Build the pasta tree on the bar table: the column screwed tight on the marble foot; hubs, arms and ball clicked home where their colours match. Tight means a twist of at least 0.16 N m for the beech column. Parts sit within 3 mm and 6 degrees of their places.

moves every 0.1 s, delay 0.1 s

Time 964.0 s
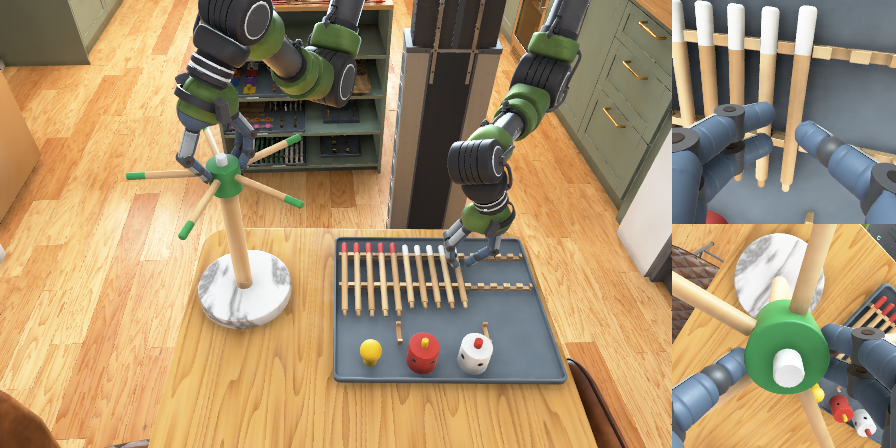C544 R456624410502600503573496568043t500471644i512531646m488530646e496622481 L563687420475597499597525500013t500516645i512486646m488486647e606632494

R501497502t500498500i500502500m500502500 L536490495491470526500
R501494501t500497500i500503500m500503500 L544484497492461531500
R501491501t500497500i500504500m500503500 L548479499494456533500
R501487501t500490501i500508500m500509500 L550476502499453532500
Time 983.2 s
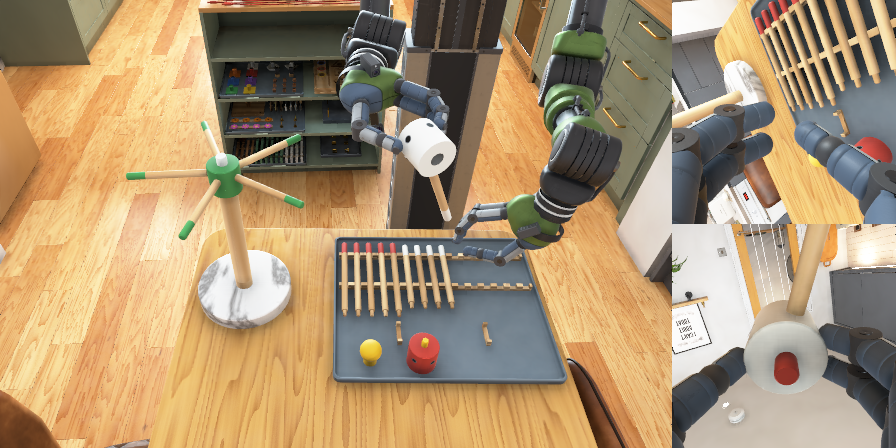C544 R525591383544505410590491543042t500470644i512530646m488529646e520640509 L556660403431569522557571458013t500516646i512485646m488486647e614624478

R501498501510501480500 L498563541505468460500
R500499501514501472500 L499557540500470461500
R500499501517502465500 L501544532496477468500
R501499501519502461500 L502530524495484476500
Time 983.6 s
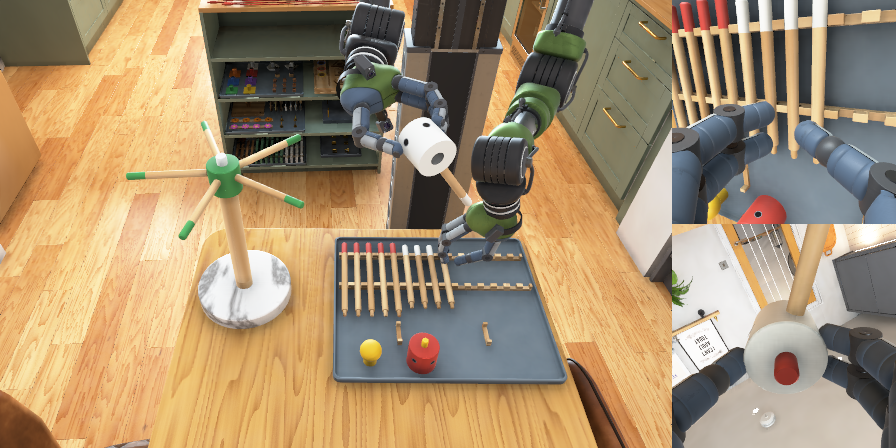C544 R525591383544505410585465540042t500470644i512529646m488529646e520640506 L556681416462592507592539490013t500516646i512485646m488486647e606628487

R502498501521502459500 L502516514496491486500
R502499501521502459500
R502499501521502460500
R502499502519502463500
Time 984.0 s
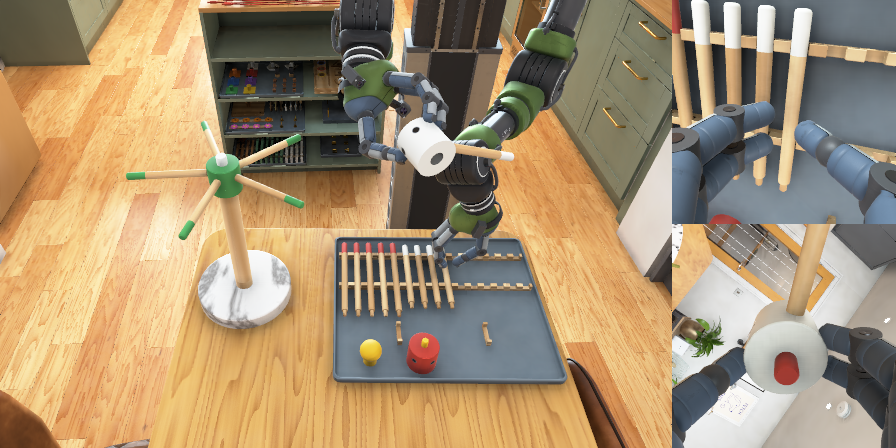C544 R525591383544504410559423525042t500470644i512529646m488529646e518637499 L557687420477597500597523499013t500516646i512485646m488486647e603629491

R501499502516501470500
R501499502511501479500
R501498502506500488500
hold
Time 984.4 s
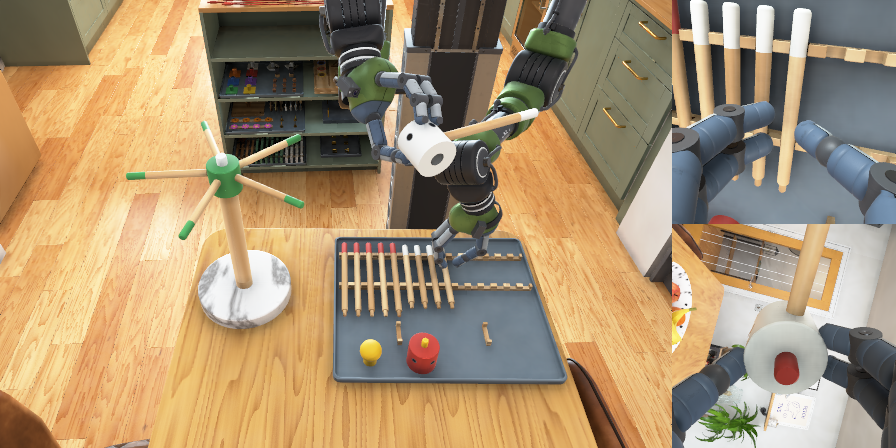C544 R525591383543505410530405509042t500470644i512529646m488529646e515634494 L557688420477597500597523499013t500516646i512485646m488486647e603629491

hold
hold
hold
L501507501
L501514501
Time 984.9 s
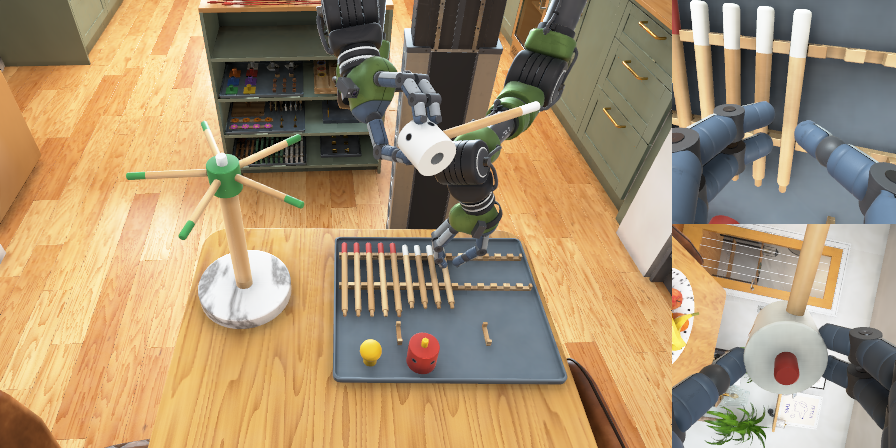C544 R525591383544505410527404508042t500470644i512529646m488529646e515634494 L557688420477597500597523499013t500516646i512485646m488486647e603629491

L501521501501499500500
L500522500
L500520500
L501515501t500495500i500504500m500505500
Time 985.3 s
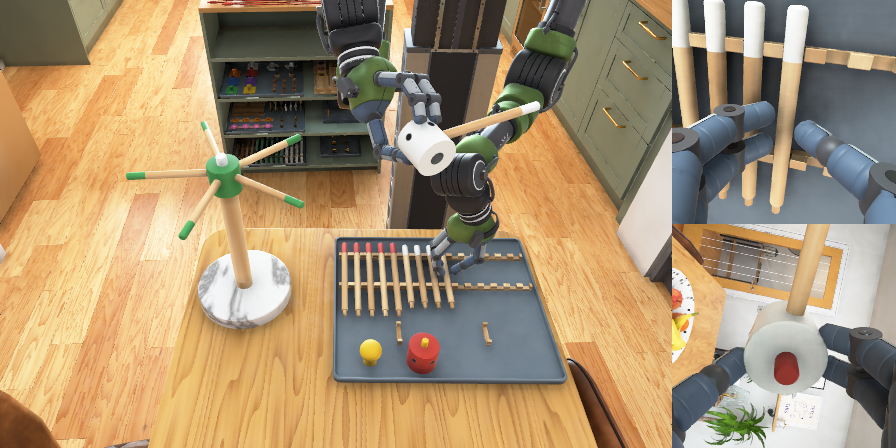C544 R525591384544505410527404508042t500470644i512529646m488529646e515634494 L557694420478597501597522500013t500516646i512485646m488486647e602629491

L501510501i500505500m500506500
L501509502t500498500i500501500m500500499
Lt500491496i500508497m500510496
L500507502t500480489i500517492m500519491
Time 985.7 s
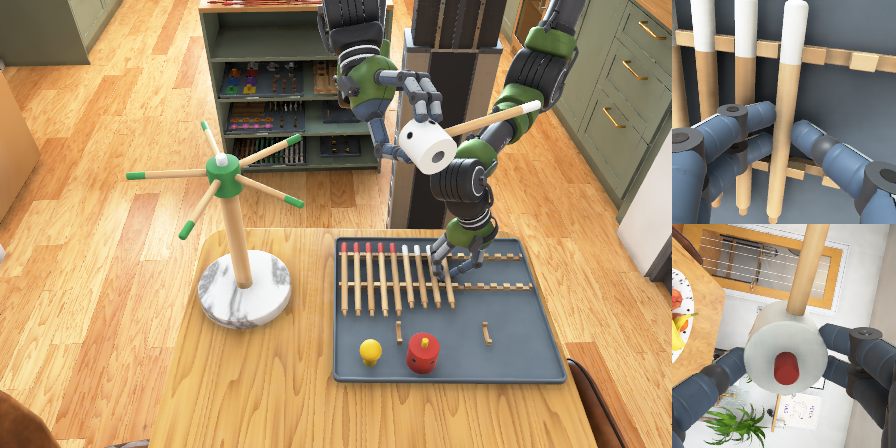C544 R525591384544505410528404508042t500470644i512529646m488529646e515634494 L557696420477597500597523500008t500512645i512487647m488487647e602628490

L500504502t500473483i500523488m500525487
L500499502m500524488
L500488501500501500500i500522489
L499476500501502502500t500475485
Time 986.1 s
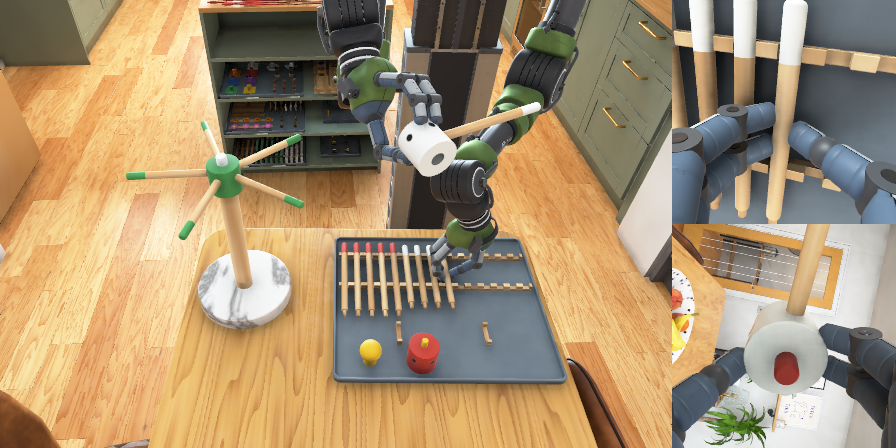C544 R525591383544505410528404508042t500470644i512529646m488529646e515634494 L557697420477597501597523500005t500510643i512488646m488488646e602629490

L497462495502506508500
L494453489504512516500
L491448480505521526500
L488446473504529534500
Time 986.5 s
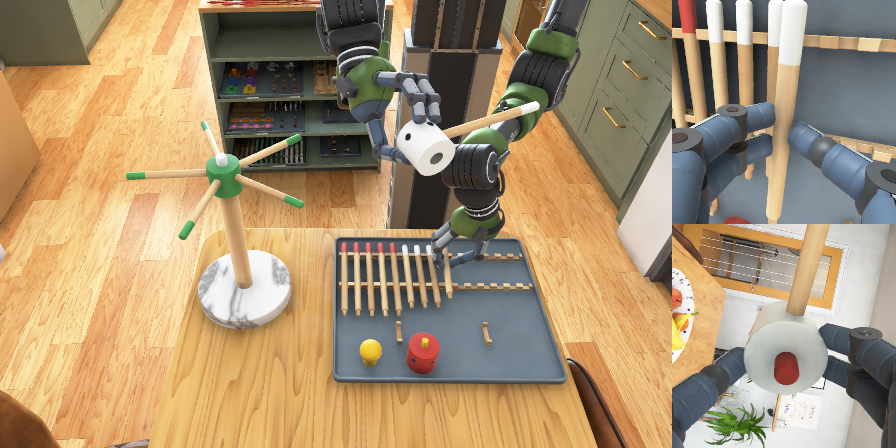C544 R525591384544505410527404508042t500470644i512529646m488529646e515634494 L555685418467594506594533493005t500510643i512488646m488488646e603629489

L487444468499534540500
L487443467493536542500
L487441468486535543500
R501499502 L486440469479533543500
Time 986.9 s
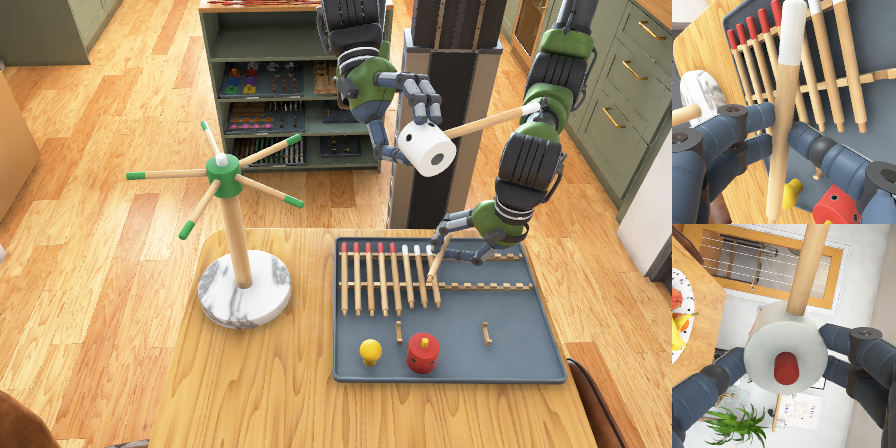C544 R525591383544505410528404508042t500470644i512529646m488529646e515634494 L549666408436573524562568461005t500510643i512488646m488488646e608625481

L486439470473530542500
L486438470469527541500
L486436469465522540500
L485436469463517539500
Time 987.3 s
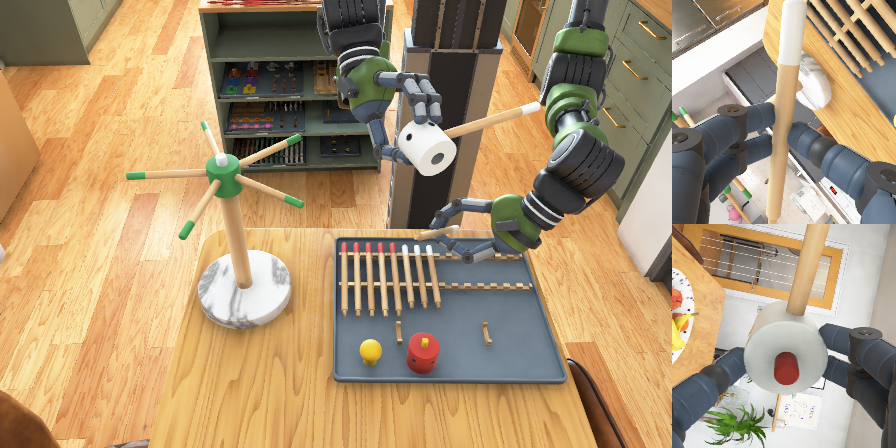C544 R525591384544505410528404508042t500470644i512529646m488529646e515634494 L544646398418546534508568428005t500510643i512488646m488488646e613622474

L486439471466510534500
Rt500529490i500474491 L488445475472505528500
L492458483481502518500
L495472491489500510500
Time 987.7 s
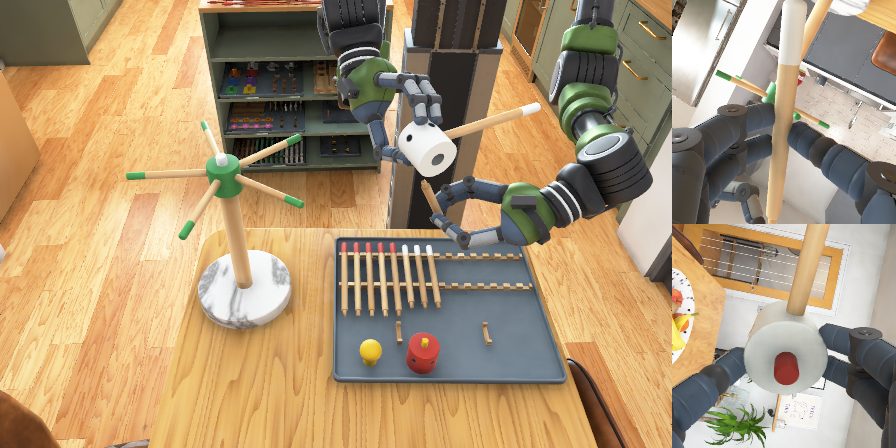C544 R525591383544505410528404508042t500470644i512529646m488529646e515634494 L539626388409526532478535409005t500510643i512488646m488488646e615618470

L497485497t500476486m500525487
hold
hold
L501499501500500501500
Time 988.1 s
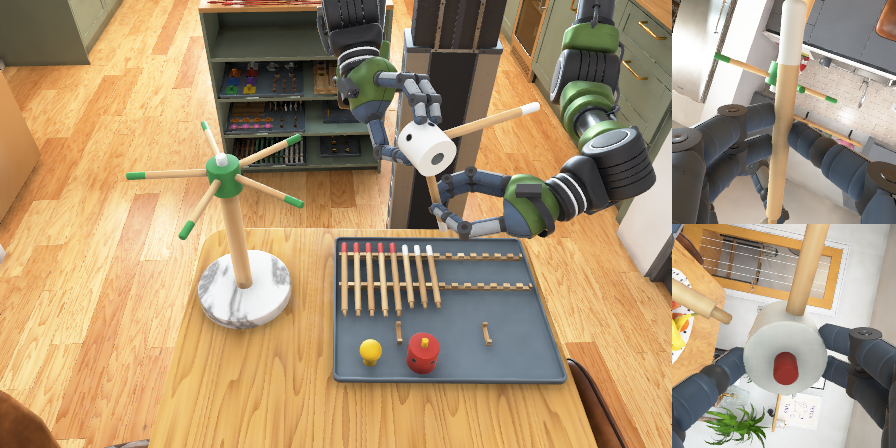C544 R525591383544505410528404508042t500470644i512529646m488529646e515634494 L538621386407523530476528407005t500510643i512488646m488488646e615617469

hold
hold
hold
L499497501
L498494500
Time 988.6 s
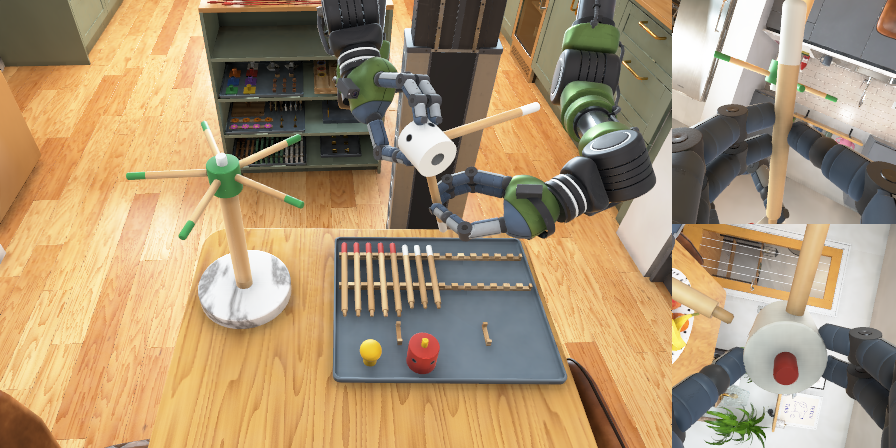C544 R525591383544505410528404508042t500470644i512529646m488529646e515634494 L538621386407522530476528407005t500510643i512488646m488488646e615617468

L497491500
L498489499
L497487499
R501500502 L497485499
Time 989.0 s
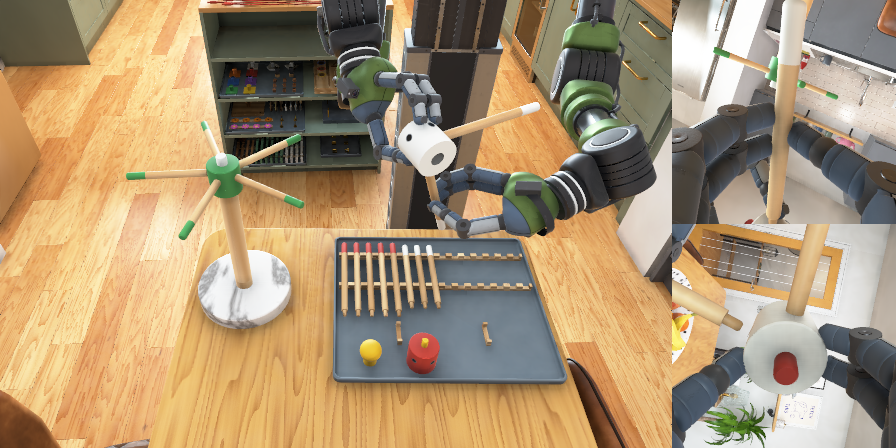C544 R525591383544505410528404508042t500470644i512529646m488529646e515634494 L537619385407522530476528407005t500510643i512488646m488488646e615616468

R502503503 L497485499
R503506504 L497485499
R503507503 L498488499
R504508503 L498488500
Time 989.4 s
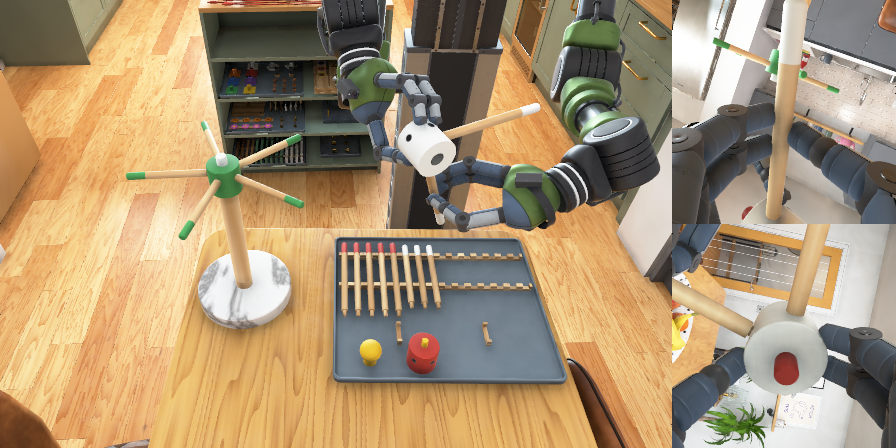C544 R525591384544504410527404509042t500470644i512530646m488529646e515634495 L536615384407522530476528407005t500510643i512488646m488488646e614614466

Rt500527491i500472491m500472491
L498490500t500477487i500523488m500526487
Rt500528488i500473492m500473492 Lt500475485i500522489m500524488
L498491500
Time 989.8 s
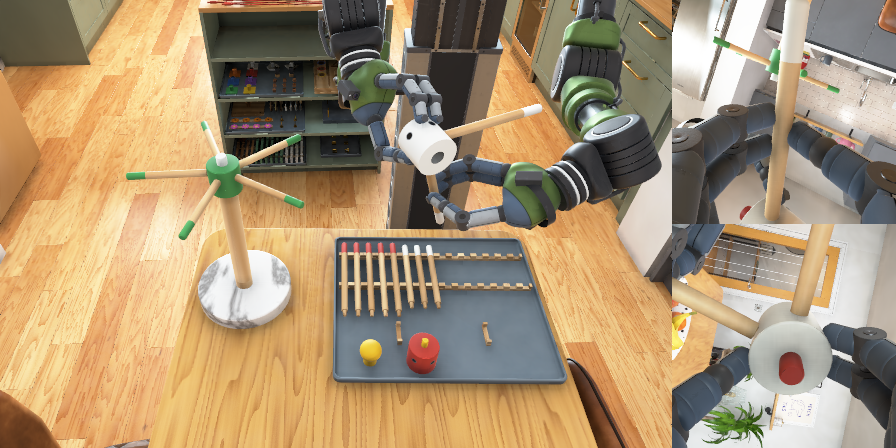C544 R525592384543503410527404510042t500473644i512532646m488532646e515635495 L536615384408523531476528407005t500510643i512488646m488488646e614614466

R502502502 L500496501
R500498501 L501500502
R500496501 L502502502
R500495501 L502503502
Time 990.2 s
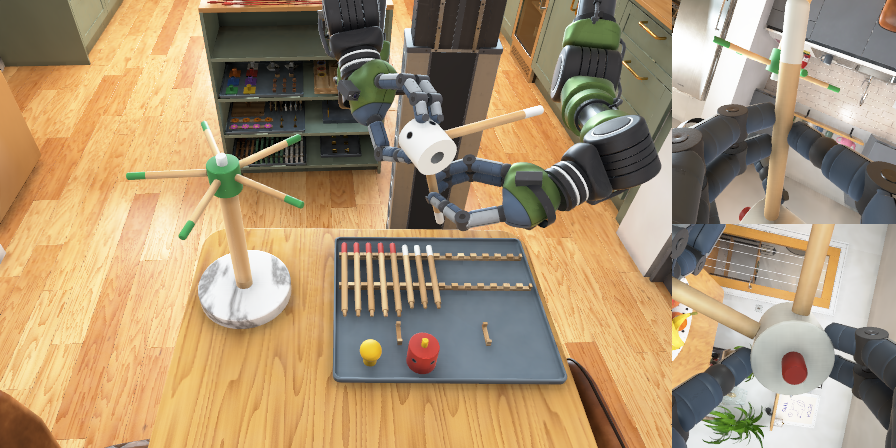C544 R525592384543504410528404509042t500474643i512533647m488533646e515635495 L536614384407522531476528407005t500510643i512488646m488488646e614614466

L502503502
hold
hold
R501498502 L501501502t500481490i500517493m500519492
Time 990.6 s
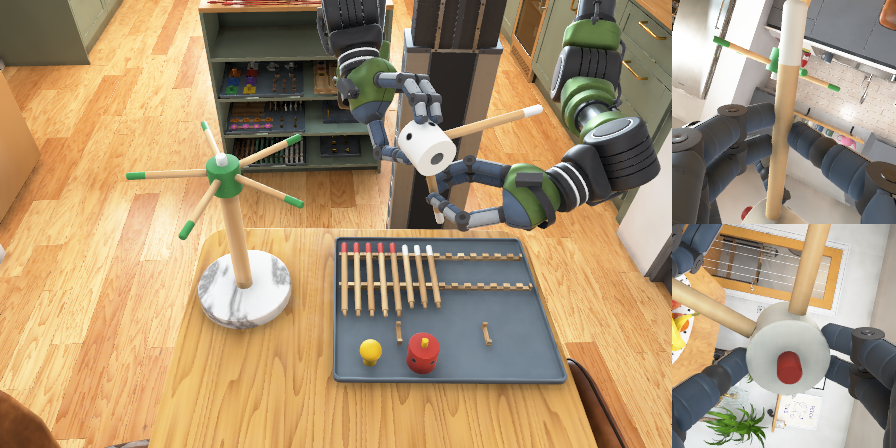C544 R525591383544505410528404508042t500471644i512531646m488531646e515634494 L536615384407521530476527407005t500510643i512488646m488488646e614614466

R501499502i500475493m500475493 L501499502t500493497i500506498m500507498
Lt500501500i500499500m500499500
L503499501t500502500i500498500m500498500
L507498499t500502500
L511497498i500499499m500499499
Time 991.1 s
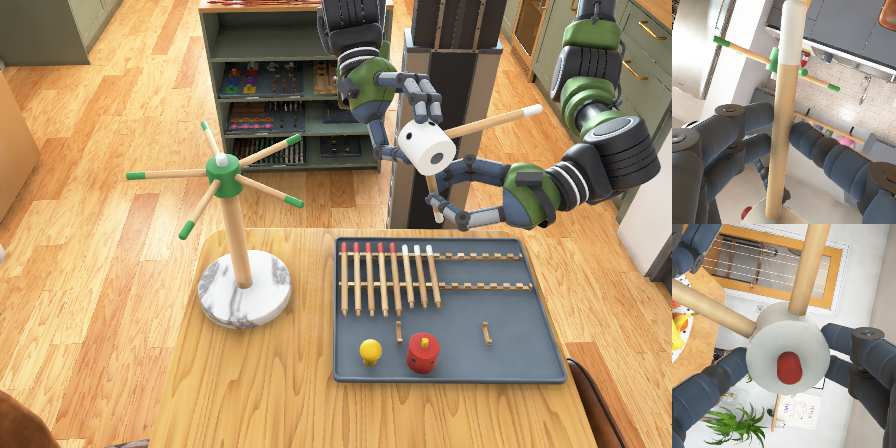C544 R525591384544505410528404508042t500472644i512531646m488531646e515634494 L536615384407522530476528407010t500512644i512485647m488485647e614614466

L514497497
L517499498501500499500t500504502i500501500m500501500
L523508501505501495500t500500501i500503500m500504500
L529520504510502488500t500502502i500501501m500501501
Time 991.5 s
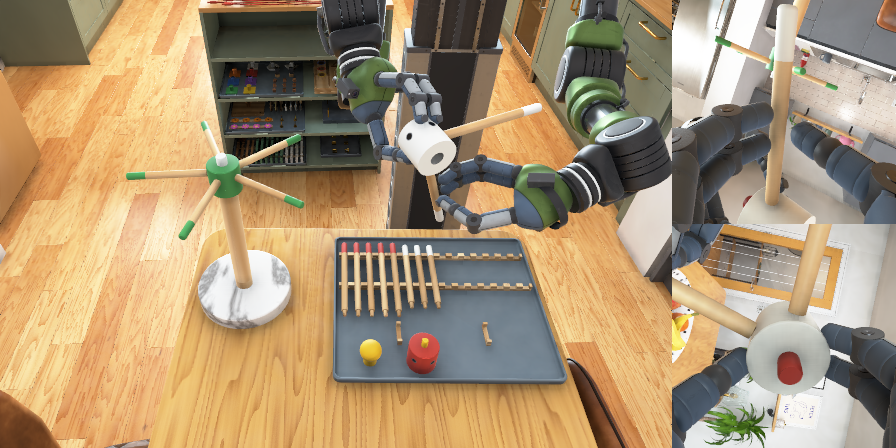C544 R525591384544505410528404508042t500472644i512531647m488531646e515634494 L540614383407522530476528407012t500514644i512485646m488485646e616614466

L531538512517502479500t500497499i500502499m500503499
L529553519523502470500t500501500i500499500m500499500
L521564527528499463500t500501500
L512568531530494458500
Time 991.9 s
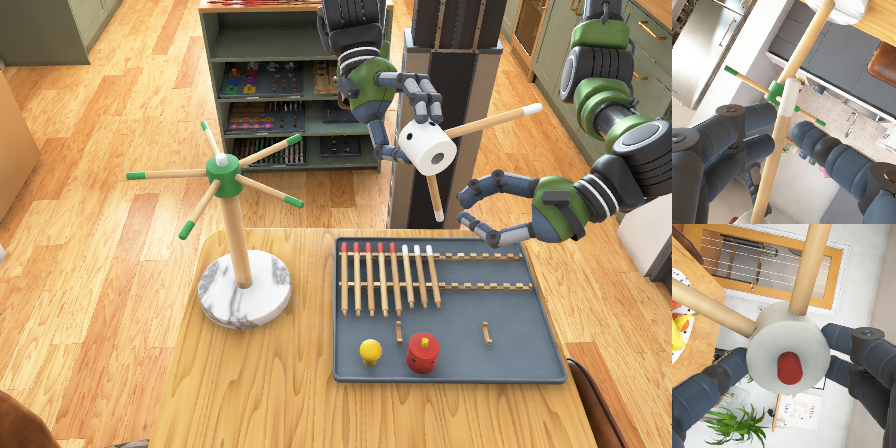C544 R525591384544505410528404508042t500472644i512531647m488531646e515634494 L549625386413534536482547413010t500514645i512487646m488487646e618613464

L504569535530487455500
L499569537528481454500
L496568538524474455500
L495566538518468456500
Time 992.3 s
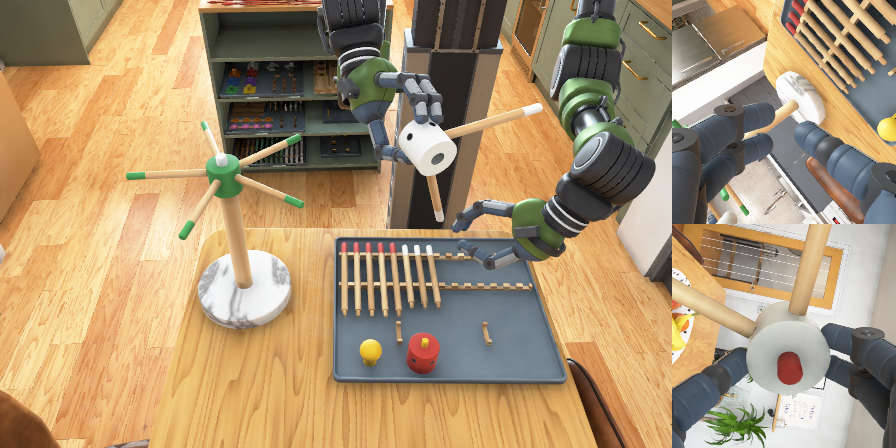C544 R525591384544505410528404508042t500472644i512531647m488531646e515634494 L552649396431558544520573435012t500515645i512486646m488486647e612613466

L494564539510463457500
R501499501501500499500 L494561540502460458500
R501499501502500495500 L495556541495459461500
R501499501505501489500 L496550540489461466500
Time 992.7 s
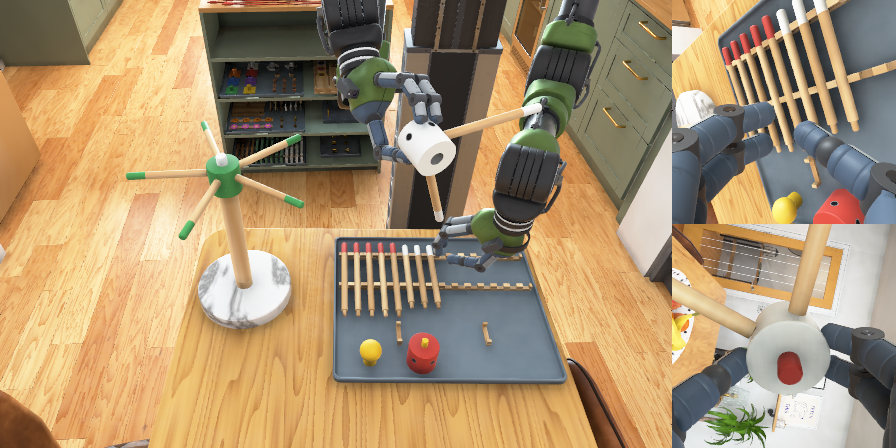C544 R525591384544505410527404508042t500472644i512531647m488531646e515634494 L551671408450581531574558466012t500515645i512486646m488486647e604619475

R501499501510501480500 L499539533487469473500
R501498501514502471500 L501527525488477481500
R501498501517502465500 L502514514492487489500
R501498501519502461500 L502506507
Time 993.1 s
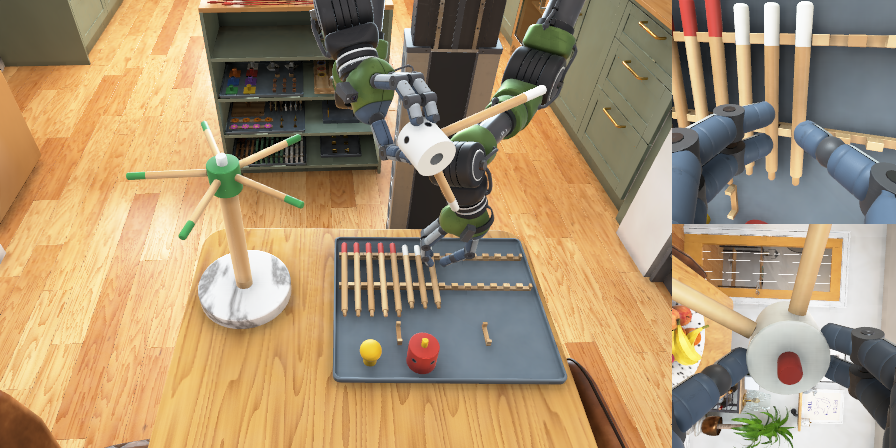C544 R525591384544505410509400499042t500472644i512531647m488531646e514633492 L550686419474596504596527495012t500515645i512486646m488486647e599626487

R502499501520501459500
R501499501520501459500
R501499502520502460500
R501498502519502463500
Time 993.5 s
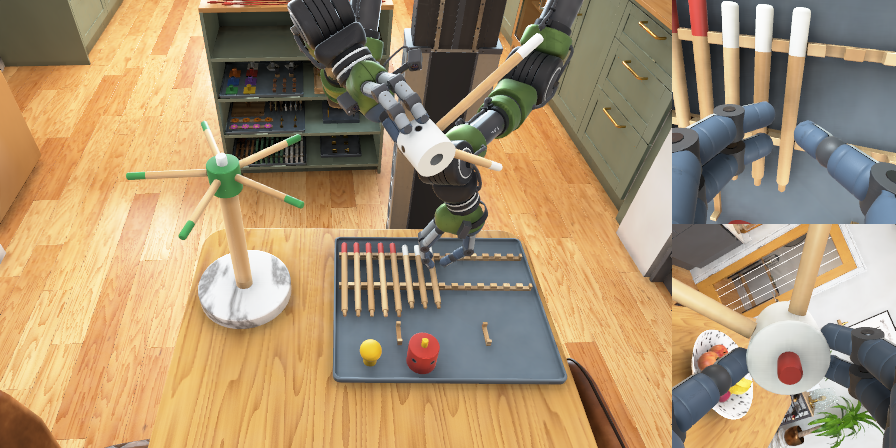C544 R525591383543505410464410478042t500472644i512531647m488531646e510632491 L551688420478598500598522499012t500515645i512486646m488486647e599627489

R501498503515501470500
R501499502511500478500
R501499502506500487500
R502499501
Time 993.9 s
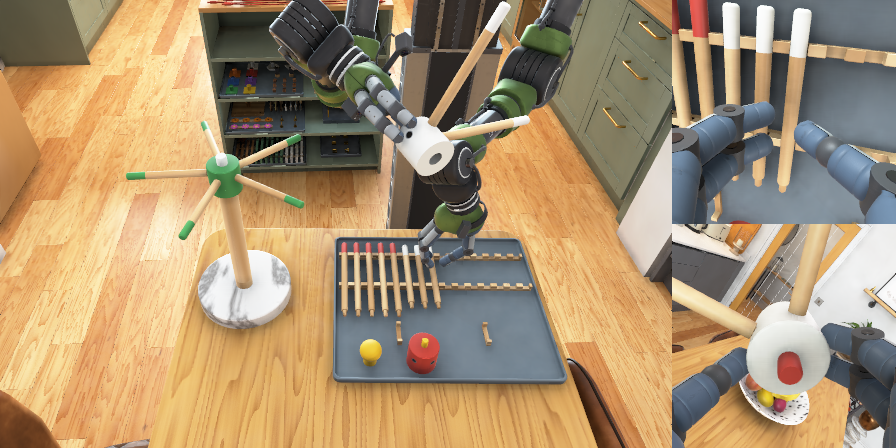C544 R525591384544505410434434464042t500472644i512531647m488531646e508632491 L551688420478598500598522499012t500515645i512486646m488486647e599627489

hold
hold
hold
L501507501
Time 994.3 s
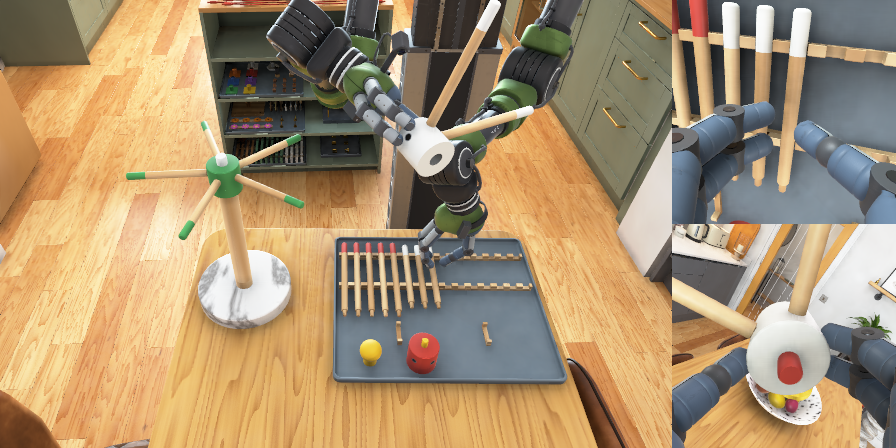C544 R525591383544505410430439462042t500472644i512531647m488531646e508632491 L551688420478597500597522499012t500515645i512486646m488486647e599627489

L500514501501500501500
L500521501
L501522501
L501520501
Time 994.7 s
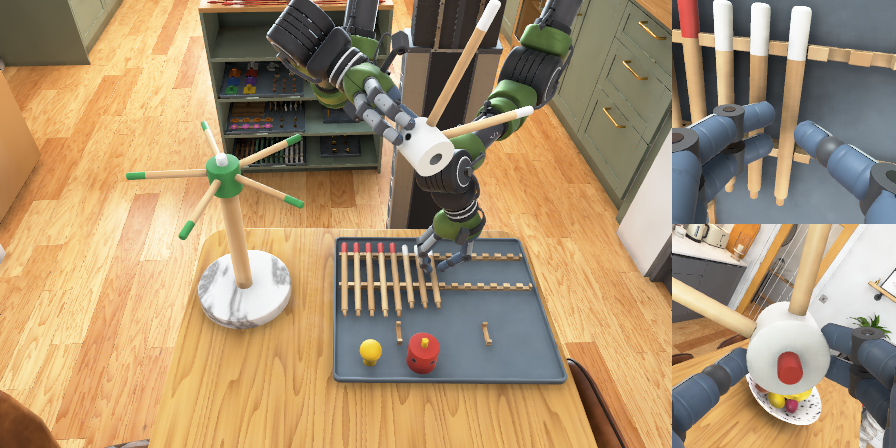C544 R525591383544505410430439462042t500472644i512531647m488531646e508632491 L550692420477597501597523499012t500515645i512486646m488486647e598626489

L501515502t500497500i500503500m500504500
L501510502t500496500i500504500m500505500
L501508502t500498501i500503501m500499501
L501508502500499500500t500496498i500503499m500504498
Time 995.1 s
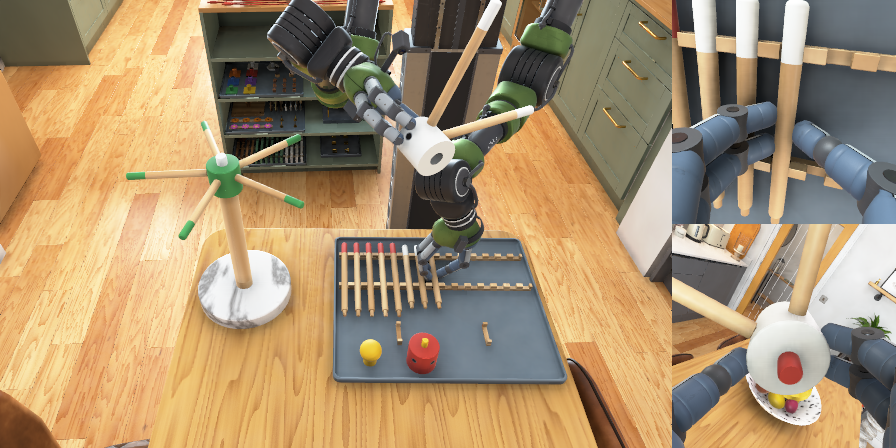C544 R525591384544505410430439462042t500472644i512531647m488531646e508632491 L550696420477597500597523499008t500513645i512488646m488488647e598626488

L501507502t500485493i500512495m500514494
L500504502t500476486i500521489m500522489
L500498502t500474485i500522489m500524488
L500487501501501500500
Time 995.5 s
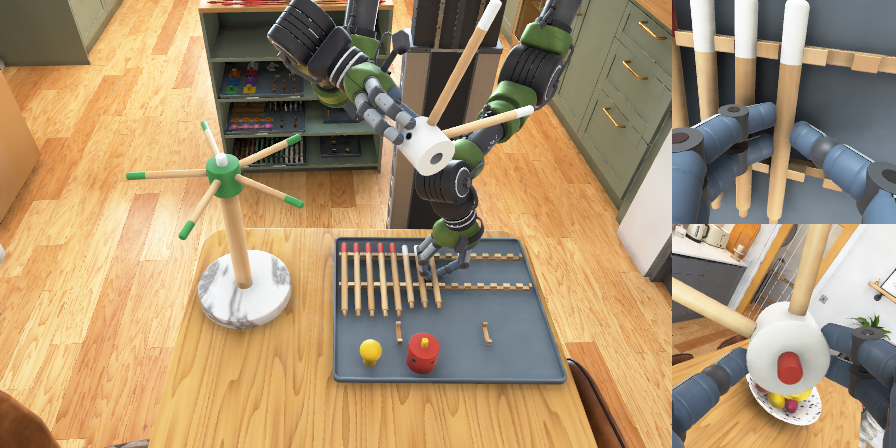C544 R525591384544505410430439462042t500472644i512531647m488531646e508632491 L550697420477597500597523500006t500511644i512489646m488488646e598626488

L500475500501502502500
L498461495503507509500t500475486
L496454489505512517500
L493449480506521528500
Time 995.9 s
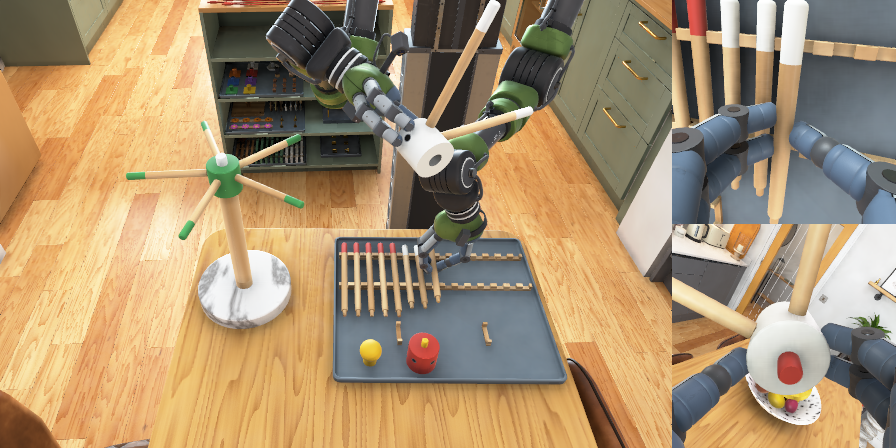C544 R525591383544505410430439462042t500472644i512531647m488531646e508632491 L549689419472596503596528496005t500511644i512489646m488489646e599626488

L490447473505528537500
L490446469500533542500
L490444468493535545500
L490443469485534545500
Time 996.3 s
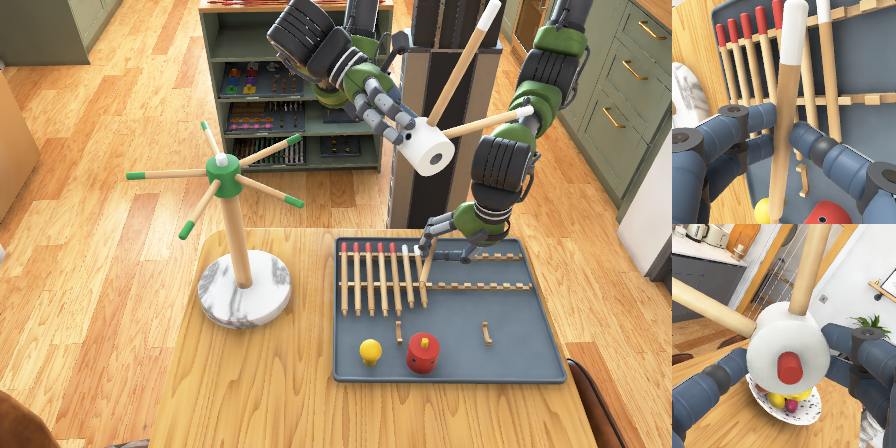C544 R525591383544505410430439462042t500472644i512531647m488531646e508632491 L545671410441578522572563472005t500511644i512489646m488489646e604624481

L490441470478532545500
L489439470472528544500
L489439470468523544500
L489437469464518543500
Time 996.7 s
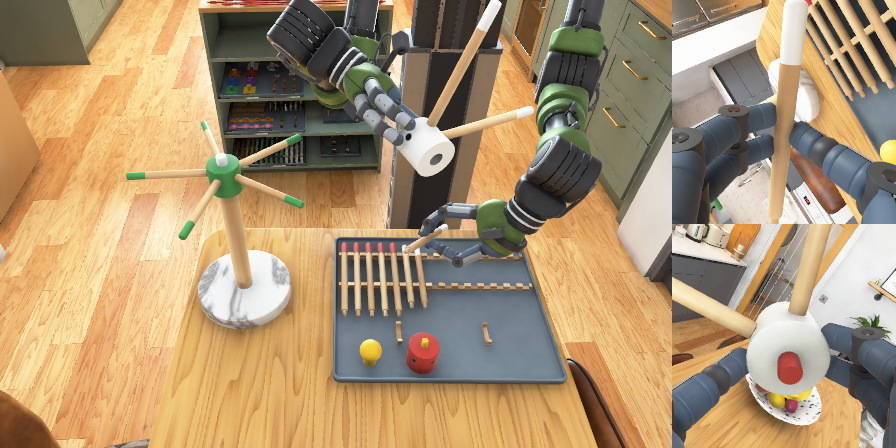C544 R525591383544505410430439462042t500472644i512531647m488531646e508632491 L540652401419548534518575437005t500511644i512489646m488489646e611621475

L489437469462512541500
L491439471464506535500
L492445475470502528500
L494458483480500519500
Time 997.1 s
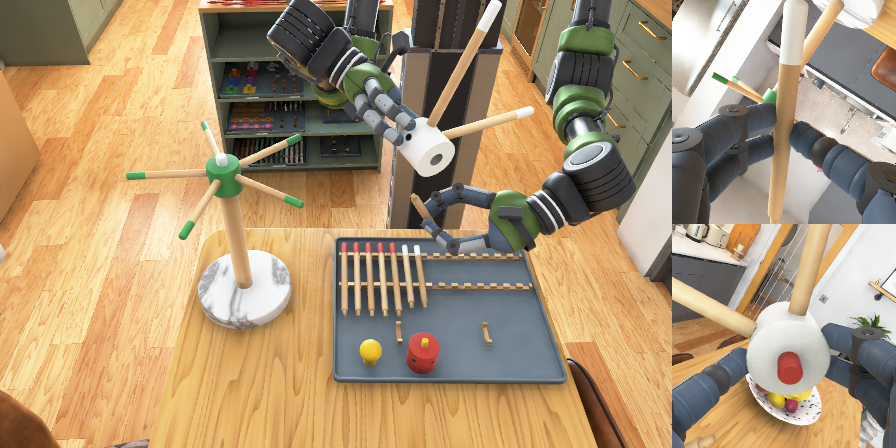C544 R525591383544505410430439462042t500472644i512531647m488531646e508632491 L536631390408523532480543412005t500511644i512489646m488489646e614619471

L495471490488499511500
L498485496t500476486i500522488
hold
hold
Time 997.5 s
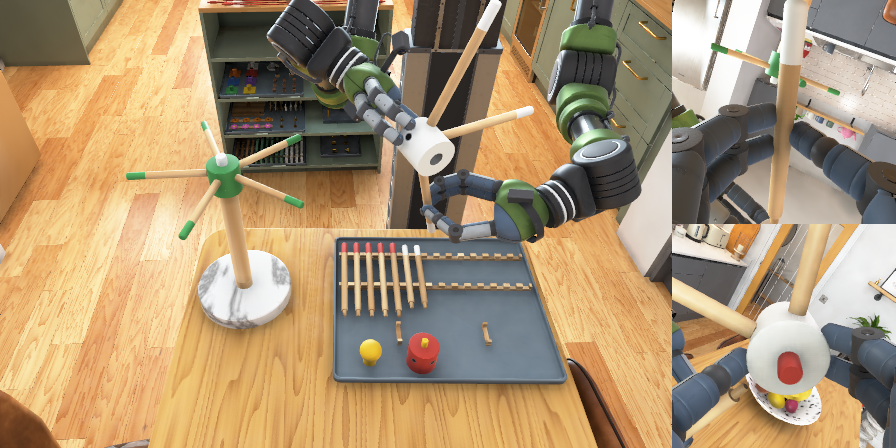C544 R525591383544505410430439462042t500472644i512531647m488531646e508632491 L535622386406515529476527407005t500511644i512489646m488489646e615618470

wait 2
L500496502501500502500
L500492502
L499489501500499502500
L499487500
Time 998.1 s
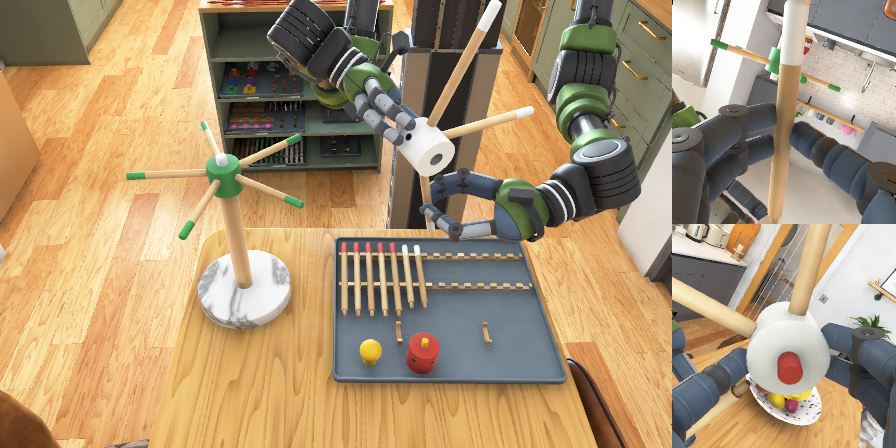C544 R525591383544505410430439462042t500472644i512531647m488531646e508632491 L534621386405514529476528407005t500511643i512489645m488489646e615618470

L498486499
R501500502 L498485498
R502503503 L498485498
R503506503 L498486498
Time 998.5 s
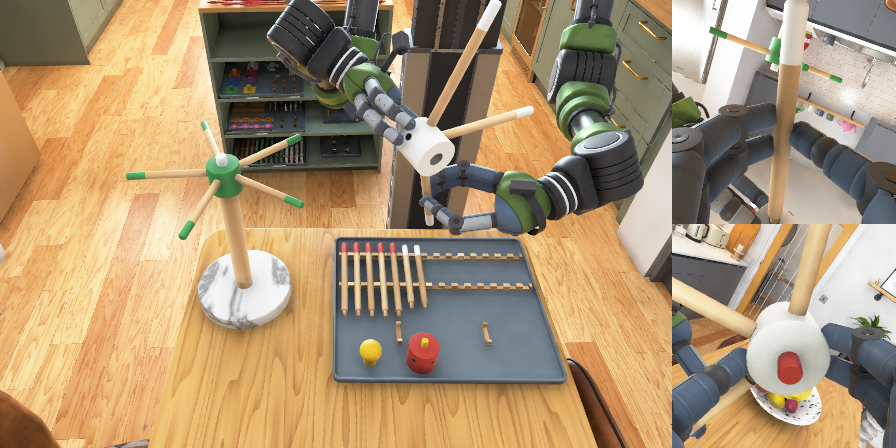C544 R525591383544505410430439462042t500472644i512531647m488531646e508632491 L534616385405513528476527407005t500511643i512489645m488489646e614617469

R503507503t500529489i500474491m500474492 L498489499
R503508503 L499488500500500501500
Rt500526491i500470491m500471491 L499489500t500477487m500524488
hold
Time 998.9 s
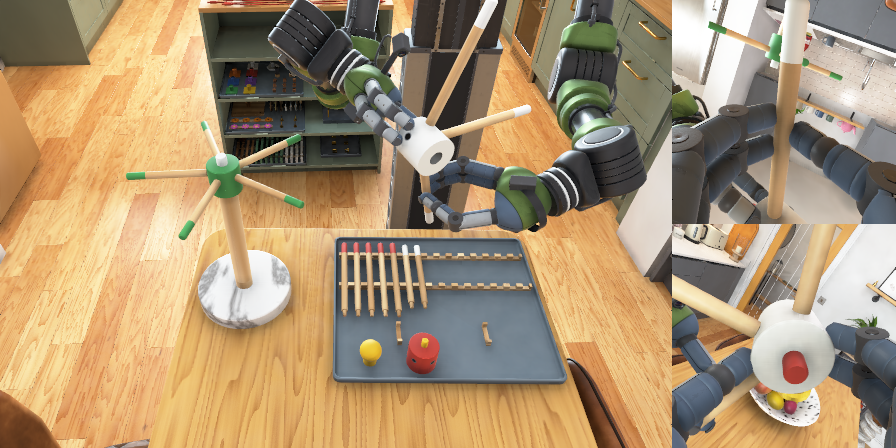C544 R525592384544504410430439463042t500475643i512534647m488534647e508632492 L533615385405514528476527407005t500511643i512489645m488489646e614616468

hold
L500491500t500474485i500521490m500522489
R502502502 L500495501
R501498501 L501499502
R500496501 L502501503
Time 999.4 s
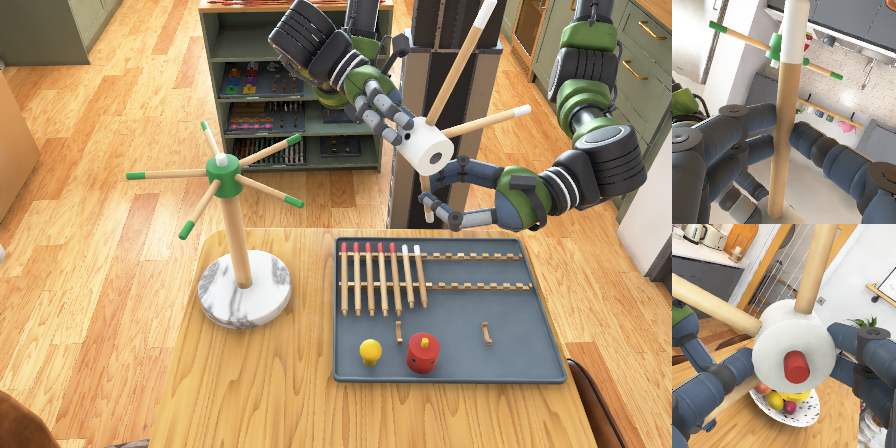C544 R525592384543504410430439464042t500475644i512534647m488534647e508633493 L533615385405514528476528407005t500511643i512489646m488489646e614616468

R500496500 L502502503
hold
L502502502
hold
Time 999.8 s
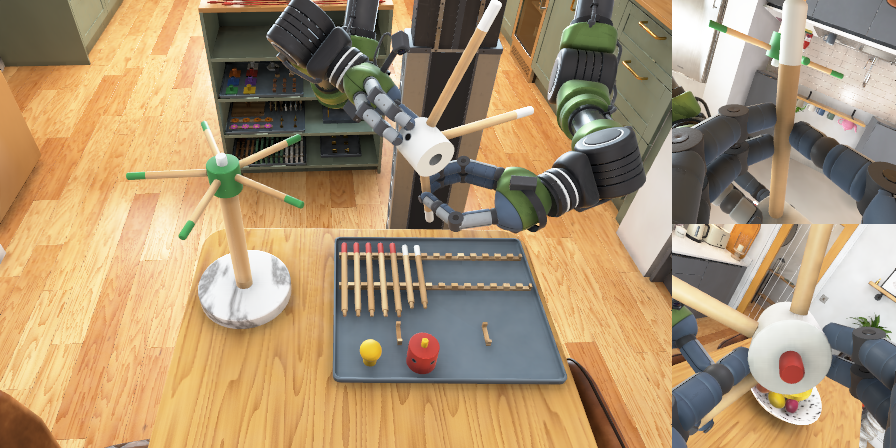C544 R525591383544505410430439462042t500472644i512532647m488532647e508632491 L533615385405513528476527407005t500511643i512489646m488489646e614616468

Rt500528489i500473491m500474492
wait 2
R501499502 L501500502t500487493i500511495m500512495
Lt500501500i500501500m500501500
R501500502 Lt500501500i500499500m500499500
L503499501t500502500i500497500m500497500
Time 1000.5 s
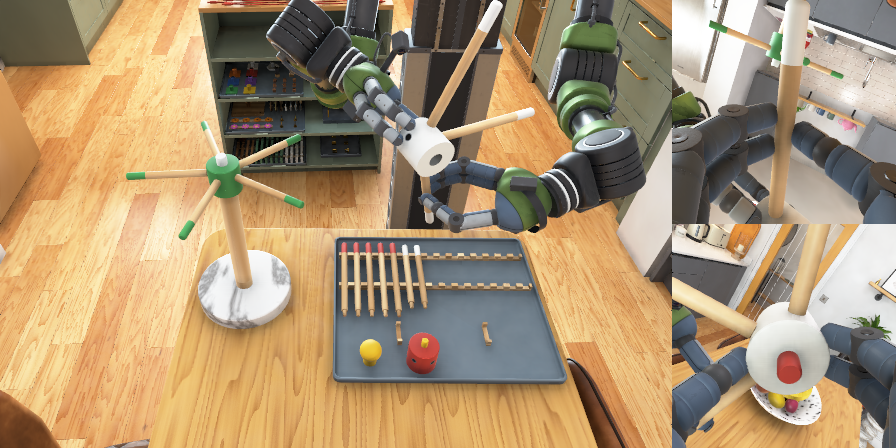C544 R525591383544505410430439462042t500471644i512531647m488531646e508632491 L533615385405513528476527407008t500513644i512488646m488488646e614616468

L507498500
L512498499
L514498498
L517500498501500498500t500501502i500500501
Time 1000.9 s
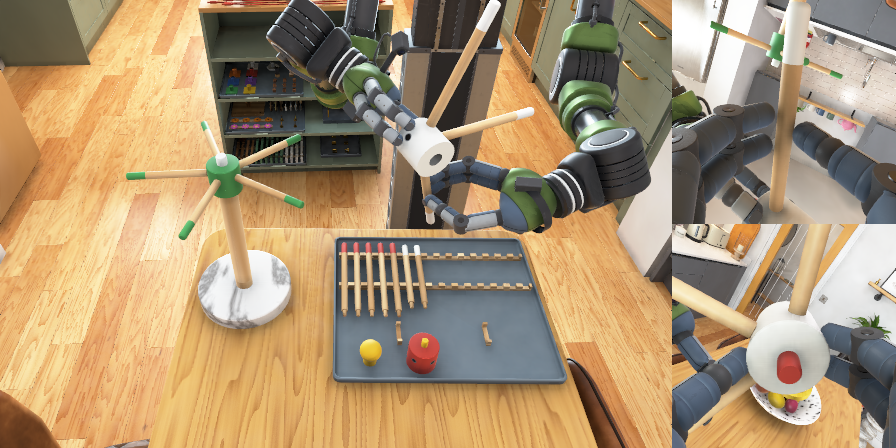C544 R525591384544505410430439462042t500471644i512531647m488531646e508632491 L535615384405513528476527407012t500514644i512485646m488486646e615616468

L522508501504500494500t500500501i500501500m500502500
L527519505509500487500t500501501i500500501m500500501
L529537513516498478500t500497499i500503499m500503499
L527550520523496470500t500501500i500500501m500499500
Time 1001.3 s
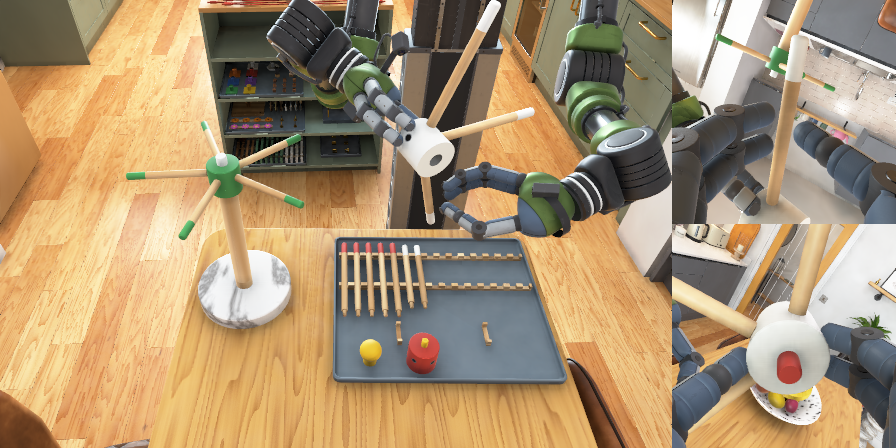C544 R525591383544505410430439462042t500471644i512531647m488531647e508632492 L542619384406519529479534409012t500515645i512486646m488486647e617617468

L519561527529492465500
L510565531533488462500
L502568534536482462500
L496567535535477462500t500500501
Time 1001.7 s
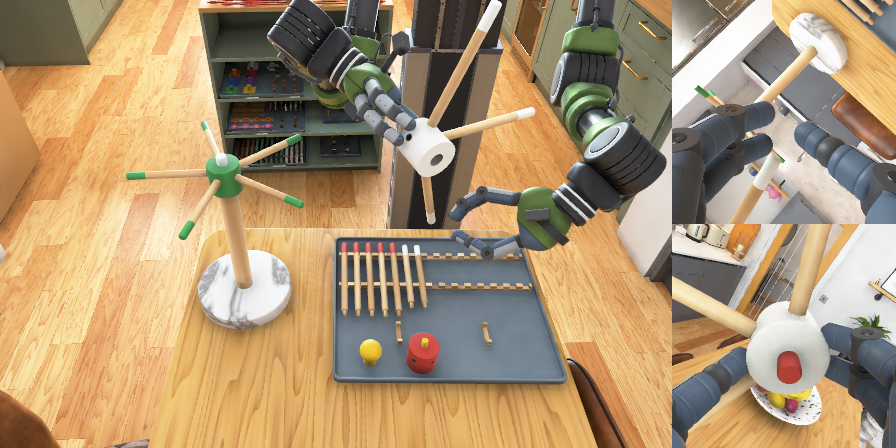C544 R525591384544505410430439462042t500471644i512531647m488531647e508632492 L549640393416544531506566425013t500516645i512486647m488486646e617619471

L492566536532472463500i500500499
L491565537528469462500
L490563538520467460500
R502498502500500499500 L491560539512466458500
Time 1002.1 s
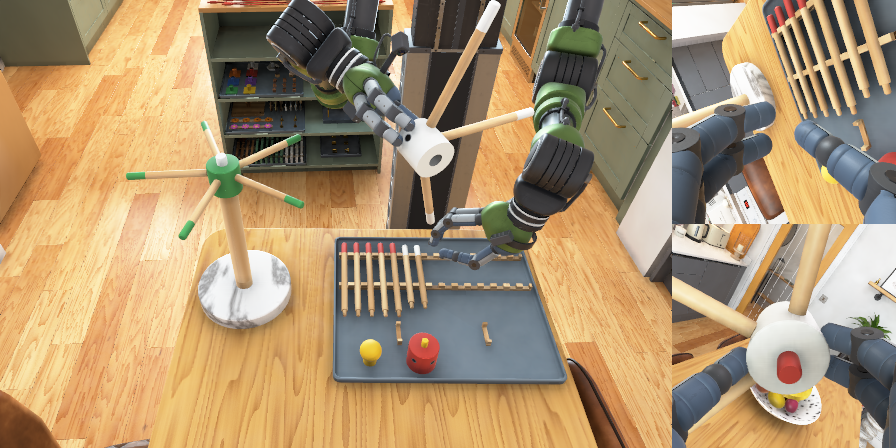C544 R525591383544505410430439462042t500471644i512531647m488531647e508632492 L546662404430566527556574462013t500516646i512486646m488485646e610621475

R502498502502500495500 L491556539503468457500
R501498502505501490500 L493552538496471459500
R501499501510501480500 L496540531492478466500
R501499501514502472500 L498528523491485475500
